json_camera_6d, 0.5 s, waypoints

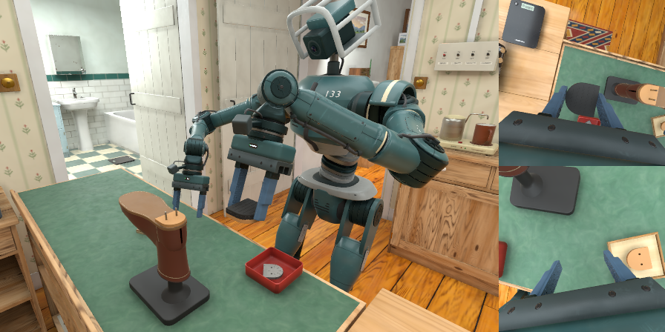R -200 148 948, -11 99 -3, -94 -10 34, 78. L -4 72 514, -25 97 5, -72 -22 66, 54. Base. Camera 1335, 0 -95 -33
{"right": {"position": [-0.200, 0.148, 0.948], "rotation": [-0.335, -0.066, -0.940, -0.935, -0.097, 0.341], "gripper": 0.078}, "left": {"position": [-0.004, 0.072, 0.514], "rotation": [-0.650, -0.125, -0.750, -0.719, -0.220, 0.660], "gripper": 0.054}, "base": [0.000, 0.000, 0.000]}

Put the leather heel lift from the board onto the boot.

{"right": {"position": [-0.295, 0.134, 1.009], "rotation": [-0.417, -0.079, -0.905, -0.895, -0.136, 0.424], "gripper": 0.078}, "left": {"position": [-0.004, 0.072, 0.514], "rotation": [-0.651, -0.126, -0.749, -0.717, -0.221, 0.661], "gripper": 0.044}, "base": [0.000, 0.000, 0.000]}
